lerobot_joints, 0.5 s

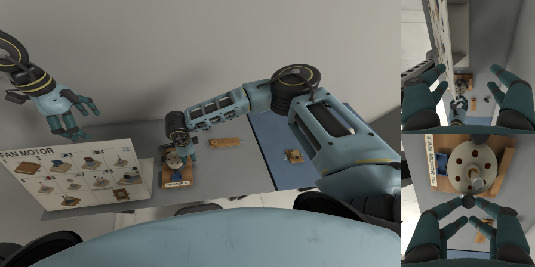R joints 89 10 -110 102 -96 75 -94, 363 11 910, 1 -9 -100, 99 12 0, 20, tips 19 -17 130, 19 19 131, -19 8 127, -19 -8 127. L joints 120 72 -108 114 -78 96 39, 420 313 1114, 0 0 -100, 100 -3 0, 77, tips 18 47 131, 19 -47 131, -19 -47 131, -19 46 131. Torso joints 761. Base. Head -8 57. Camera 123 -7 1448, 53 -8 -84, -14 -99 0
{"right_j1.pos": 89.0, "right_j2.pos": 10.2, "right_j3.pos": -110.2, "right_j4.pos": 102.0, "right_j5.pos": -96.0, "right_j6.pos": 75.2, "right_j7.pos": -94.0, "right_grip.pos": 18, "right_thumb_x.pos": 19.0, "right_thumb_y.pos": -17.3, "right_thumb_z.pos": 130.1, "right_index_x.pos": 18.6, "right_index_y.pos": 18.6, "right_index_z.pos": 130.6, "right_middle_x.pos": -18.6, "right_middle_y.pos": 8.4, "right_middle_z.pos": 127.2, "right_ring_x.pos": -18.6, "right_ring_y.pos": -8.0, "right_ring_z.pos": 127.1, "left_j1.pos": 119.6, "left_j2.pos": 71.8, "left_j3.pos": -107.6, "left_j4.pos": 113.6, "left_j5.pos": -77.6, "left_j6.pos": 96.1, "left_j7.pos": 39.4, "left_grip.pos": 69, "left_thumb_x.pos": 18.2, "left_thumb_y.pos": 46.7, "left_thumb_z.pos": 130.8, "left_index_x.pos": 18.6, "left_index_y.pos": -46.6, "left_index_z.pos": 131.2, "left_middle_x.pos": -18.6, "left_middle_y.pos": -46.5, "left_middle_z.pos": 131.2, "left_ring_x.pos": -18.6, "left_ring_y.pos": 46.0, "left_ring_z.pos": 131.3, "t1.pos": 761.5, "forward.pos": 0.0, "left.pos": 0.0, "turn_left.pos": 0.0, "pan.pos": -7.9, "tilt.pos": 57.2}

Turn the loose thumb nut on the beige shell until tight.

{"right_j1.pos": 85.9, "right_j2.pos": 11.5, "right_j3.pos": -107.1, "right_j4.pos": 102.1, "right_j5.pos": -93.9, "right_j6.pos": 76.4, "right_j7.pos": -37.0, "right_grip.pos": 5, "right_thumb_x.pos": 19.0, "right_thumb_y.pos": -18.3, "right_thumb_z.pos": 130.1, "right_index_x.pos": 18.6, "right_index_y.pos": 17.4, "right_index_z.pos": 130.6, "right_middle_x.pos": -18.6, "right_middle_y.pos": 6.7, "right_middle_z.pos": 125.9, "right_ring_x.pos": -18.6, "right_ring_y.pos": -7.7, "right_ring_z.pos": 126.7, "left_j1.pos": 119.7, "left_j2.pos": 71.8, "left_j3.pos": -107.5, "left_j4.pos": 113.7, "left_j5.pos": -77.5, "left_j6.pos": 96.2, "left_j7.pos": 39.5, "left_grip.pos": 69, "left_thumb_x.pos": 18.2, "left_thumb_y.pos": 46.5, "left_thumb_z.pos": 130.8, "left_index_x.pos": 18.6, "left_index_y.pos": -46.3, "left_index_z.pos": 131.2, "left_middle_x.pos": -18.6, "left_middle_y.pos": -46.2, "left_middle_z.pos": 131.2, "left_ring_x.pos": -18.6, "left_ring_y.pos": 46.0, "left_ring_z.pos": 131.2, "t1.pos": 761.3, "forward.pos": 0.0, "left.pos": 0.0, "turn_left.pos": 0.0, "pan.pos": -7.9, "tilt.pos": 57.2}
